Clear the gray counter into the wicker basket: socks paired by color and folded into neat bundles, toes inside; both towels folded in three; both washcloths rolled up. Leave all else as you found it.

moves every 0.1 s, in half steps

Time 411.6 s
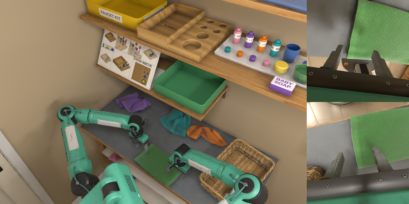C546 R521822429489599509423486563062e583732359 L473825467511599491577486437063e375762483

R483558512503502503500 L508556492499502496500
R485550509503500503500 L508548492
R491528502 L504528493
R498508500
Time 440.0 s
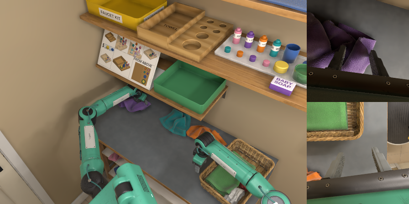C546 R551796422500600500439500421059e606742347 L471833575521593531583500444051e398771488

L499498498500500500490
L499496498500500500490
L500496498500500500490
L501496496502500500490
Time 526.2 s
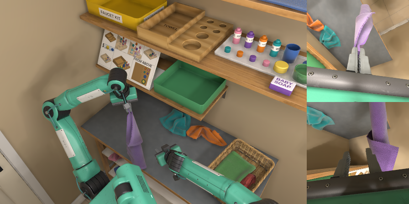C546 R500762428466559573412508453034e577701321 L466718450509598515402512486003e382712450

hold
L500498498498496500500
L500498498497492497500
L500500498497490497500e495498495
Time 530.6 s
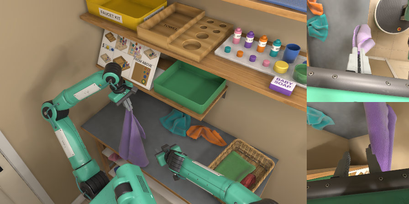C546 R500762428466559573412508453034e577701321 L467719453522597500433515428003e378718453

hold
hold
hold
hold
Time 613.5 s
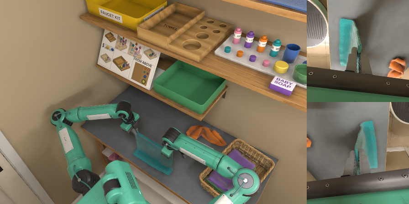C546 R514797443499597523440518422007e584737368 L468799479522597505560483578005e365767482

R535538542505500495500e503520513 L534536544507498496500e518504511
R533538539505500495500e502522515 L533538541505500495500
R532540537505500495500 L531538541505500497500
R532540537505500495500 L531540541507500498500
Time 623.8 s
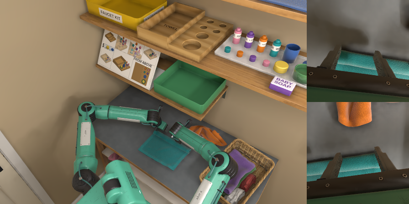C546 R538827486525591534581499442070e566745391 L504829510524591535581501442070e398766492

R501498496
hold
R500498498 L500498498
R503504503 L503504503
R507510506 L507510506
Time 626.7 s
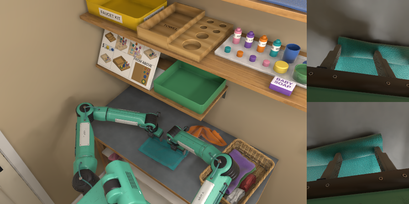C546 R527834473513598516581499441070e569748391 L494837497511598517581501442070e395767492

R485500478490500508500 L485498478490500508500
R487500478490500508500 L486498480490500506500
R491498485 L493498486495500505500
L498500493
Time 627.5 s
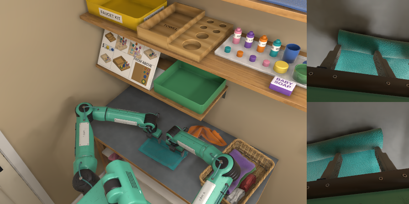C546 R525833469510599513581499441070e570748390 L491835493509599514581501442070e394767492

R506464508515500489500 L505462505515500489500e489482495
R521466524517500488500 L521464524517500488500
R531480534517500488500 L530480536517500488500
R532496537517498488500e486490505 L532494537517500488500
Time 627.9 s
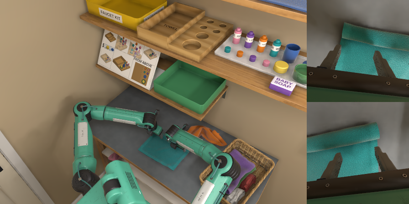C546 R529827475519595525581500441070e568743389 L495830499518595526581501442070e393764491

R530504536517498488500e485496509 L530502536517500488500
R525504533516500487500e489504510 L525504533515500489500
R516504518510500492500 L516504518510500492500
hold
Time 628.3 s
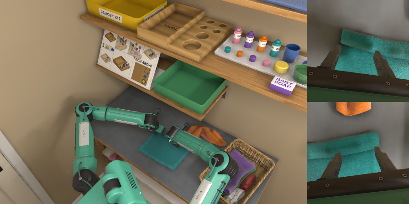C546 R534829481525591534581499442070e566742390 L500831505524591535581501442070e395766491

hold
hold
R503496497501506502500 L500496500498494500500
R505496497502514507500 L499496504495488497500
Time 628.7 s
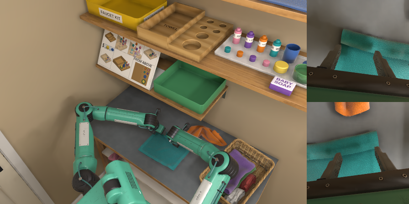C546 R534828481525591534579501439070e566742390 L500831506523591534583500445070e395766491

R507498496502520509500 L499496504493484496500
R507498496501522511497 L497496503491480494500
R507496496503526513500 L499496504489476493500
R510496494505530514500 L499496506487472493497
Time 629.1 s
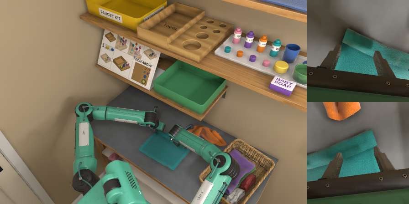C546 R536828481523592531566509425067e568743389 L500830507522592531591492459070e395767492

R510498494505530514500 L499496506487472493500
R509498496505530514500 L499498506487472493500
R509498496505530514500 L498498508488472491500
R509498496504530516500 L499498506488472491500e502500500
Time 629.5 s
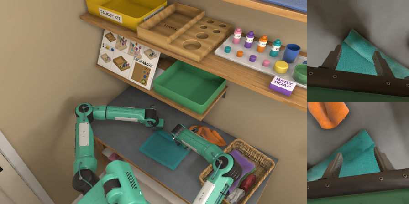C546 R538828480520594529546517413067e570744388 L499830509522594527597483481067e394768492

R509498498502530515500 L499496506489472493500
R509498498503530513500 L501496504489472493500
R507498498505532514500 L501498504487472493500
R507498498505532514497e502504499 L499498506487472493500
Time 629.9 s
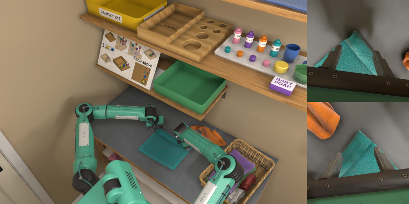C546 R539828480516595527521524405067e572745387 L499830511522595523597477504067e394768492

R507500498503530513500 L499498506489470493500
R507500498501530513500 L501498504489470495497
R508500500500532510500 L501500504488468497500
R509500498500532510500 L501502504488468497500
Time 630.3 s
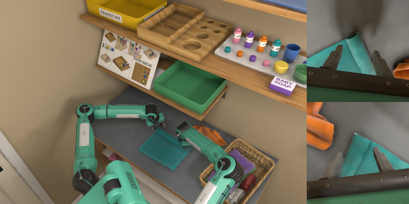C546 R541829481514596524496525403064e572746387 L499831512520596520592475529064e395769492

R506502500500532510500 L501502504490468498500
R506502500499532512500 L501502504490468500500
R506504500499530512500 L501502504488470499500e516496502
R508504500501532511500 L501504504488470497500
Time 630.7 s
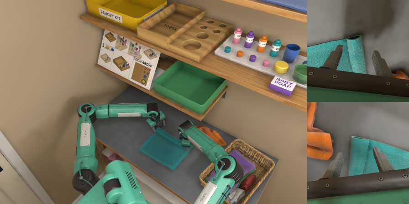C546 R543830481510597520471523407064e572748388 L499832514517597515582478553064e397769492

R506504500501532511500 L501504504490468498500
R506504500500532510500 L499504504490468498500
R506506500500528510500 L501504502490472498500
R504506499500524508497e499508504 L501504502492474498497
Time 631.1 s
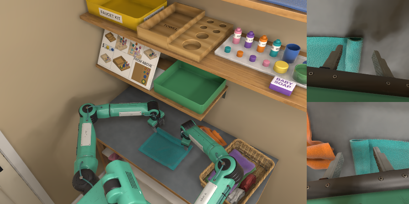C546 R544831481508598518451520415064e573749388 L499833515516598512569480570064e399770493

R504502501500520508500 L501502502494478499497
R502500500500516506500 L500502498494484499500
R500502498500510502500 L500500498
hold
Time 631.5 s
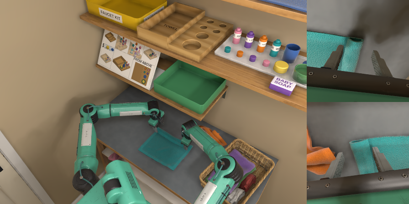C546 R544832482506598517440517422061e572750389 L499834516515598510560483578061e399770493

hold
R501496496
hold
hold
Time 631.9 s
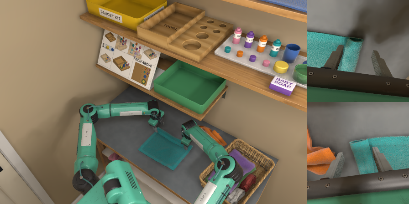C546 R544832482506598517440517422061e572750389 L499834516515598510560483578061e399770493

R501506496497498503500 L500506494495498503500
R503516497492498508500 L500516492490498506500
R503520497489498510500 L500520492490498508500
R501520496490498508497 L500518494492498508497
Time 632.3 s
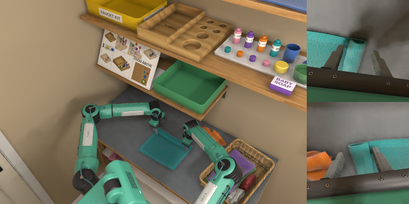C546 R545835482500599511441509420061e573754390 L499838515511599504559491580061e402772493

R499516496492498506500 L497518495492498508500
R497516495492500506500 L499516496492500506500
R499510496 L500510498495500503500
hold
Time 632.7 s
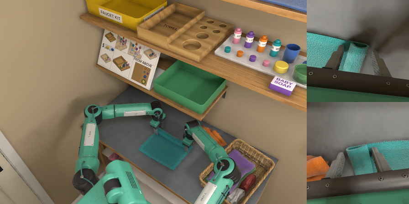C546 R544838481497600506441503420058e573758392 L499841515507600499559497581058e405773494

hold
hold
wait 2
R499498496500500498496 L499496496500500500496
R499498496502500499492 L498496493502500499492
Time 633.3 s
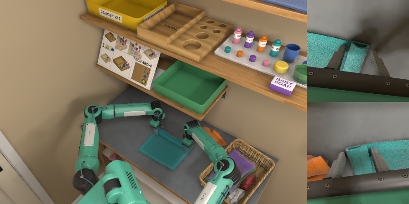C546 R544838481497600507441504420050e573758392 L499841514507600499559497581050e405773494

R498498493505500497500 L498496493505500497500
R498496493505500495496 L497496495505500495496
R498496493508500494500 L497494495508500494500
R498496493510500494496 L498494493512500493496
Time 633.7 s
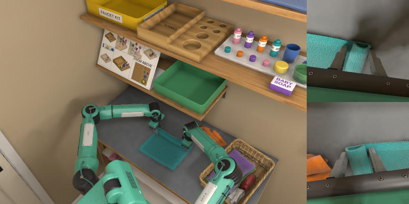C546 R544838480501599511441510420042e573755390 L498840514511599504559490580042e402773493

R496494493515498491500 L498494493515500491500
R498492493517500488496e496470491 L498492493517500488496
R498492493520500486500 L496492493518500486500
R495492495520500484496 L495494495520500486496
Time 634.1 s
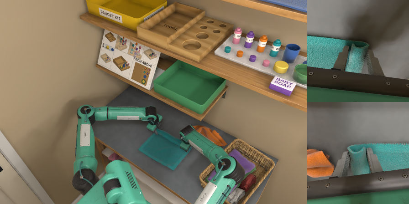C546 R543837479510596525443526422034e573748388 L497839513520596517557474578034e395773493

R496494493520500484500 L497494495522500485500
R498494493520500484496 L498494493523500483496e468502494
R498494493523500483500 L496494493523500483500
R496494493523500483496e488482499 L496494493522500485496
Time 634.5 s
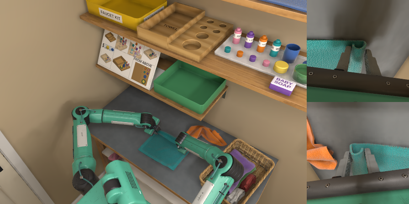C546 R542836479521590538446543427030e570741386 L497838512530590531553457573030e388773491

R496496493520498484500e502502499 L496494493520500484500
R498496493520498486496e513514497 L498496493520500484496
R498498493520500486500 L498496493520500486500
R498498493517500488496 L498498493517500488496
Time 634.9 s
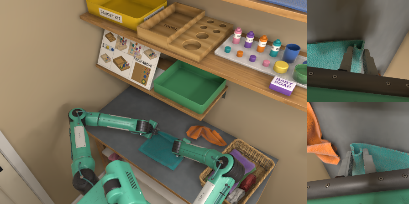C546 R542835477531579553453561436017e571741385 L496838510541579546547439564018e382776490

R496498493515500489500 L497498495515500489500
R497500495513500491500 L497500495513500491500
R499500496508500494500
L500498498502500499500
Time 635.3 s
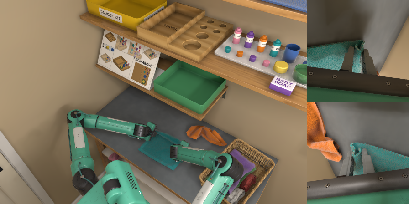C546 R541835477535573559457568441017e570741386 L496838510545573551544432559018e380778489

hold
hold
R499498496502500499493 L499498496502500499493
R498498493505500495491 L498498493507500496491
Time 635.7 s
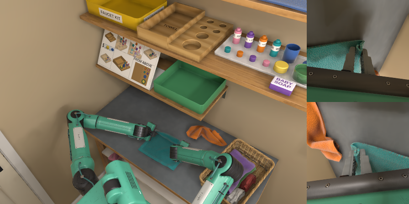C546 R541835477536572560458570442008e570741386 L496838510546572552543431558009e380779489

R498498493505500495495 L496498493507500496493
R497498495505500497500 L497498495505500497500
hold
hold
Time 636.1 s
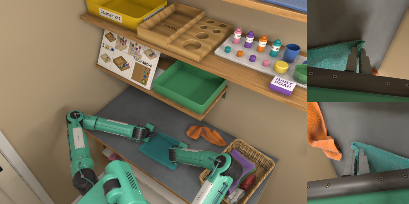C546 R540835476537569562459572444006e569741387 L495838509547569554542428556006e378780489

hold
R501498496500500500490
hold
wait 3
L499496498
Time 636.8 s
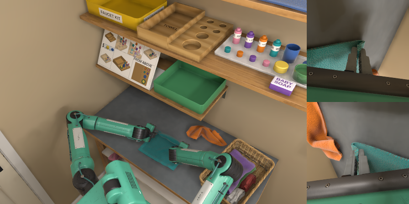C546 R541835476537570561459572444005e569741387 L495838509547569554542428556006e378780489

R503496497 L498496500
R505496497 L498494501
R505496497
R503496497 L498496500
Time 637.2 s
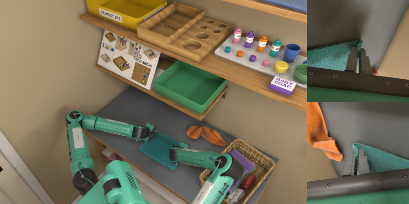C546 R541835476537570561459572444005e570741386 L495837510547569554542428556006e378780489

R503494497 L498496501
R503494497 L498494501
R503496495 L498494501
R500498498 L500498498
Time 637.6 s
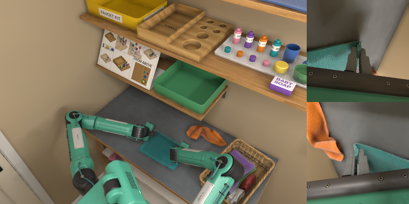C546 R542834476537569562459572444005e570740386 L494837511547569554542428556006e377779488

hold
hold
R501498496
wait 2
R497502495503500497500 L500500494503500497500
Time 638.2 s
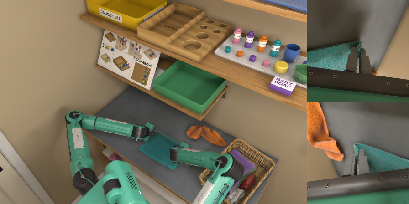C546 R542834476537569562459572444005e570740386 L494837510548569554541428556006e377780488

R495504495507500496500 L500502492506500493500
R493506494509502496500 L498502491508500494500
R493504494507502496500 L500500492507500496500
R495502497505500497500 L502500492503500497500
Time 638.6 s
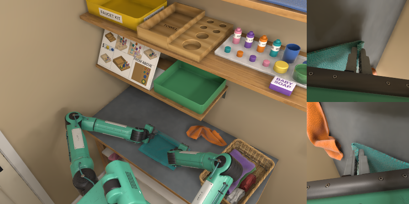C546 R540836475540565565461576448005e569742387 L494838509550565557539424552006e376782488

R499498498
hold
hold
hold
R502494500500500498511 L502494500502500500510
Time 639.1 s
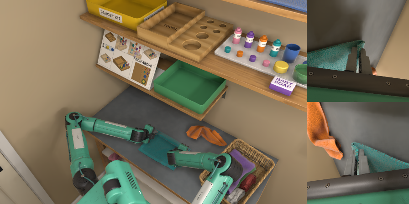C546 R540836475540564565462576448005e570743388 L494838509551564557538424552006e376782488

R504492501 L503490503
R504494501502500500500
hold
R500498498
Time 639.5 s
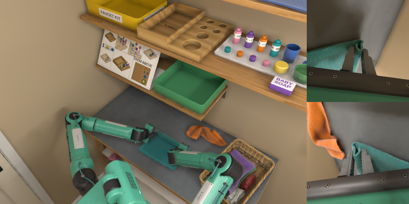C546 R541835476540564566462577449016e570742387 L495837509551564558538423552016e377782488

hold
hold
R514498487 L488498505
R528496478500500500503 L476496515500500500503
R532496473500500500503 L473494518
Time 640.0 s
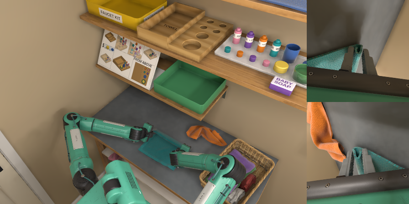C546 R544835473540564566462577449019e572742385 L491837512551564558538423552019e374782487

R532496473 L472494520
R531498475e534510471 L472496520
R531498477e538520470 L475498518
R520498484e528516480 L485498511
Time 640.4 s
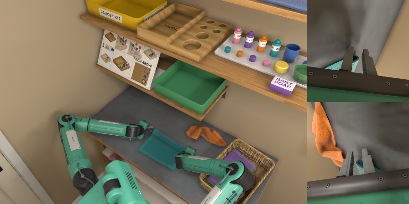C546 R551834468540564566462577449019e579744378 L486837516551564558538423552019e367782484

R506498493
L499498498
hold
hold
hold
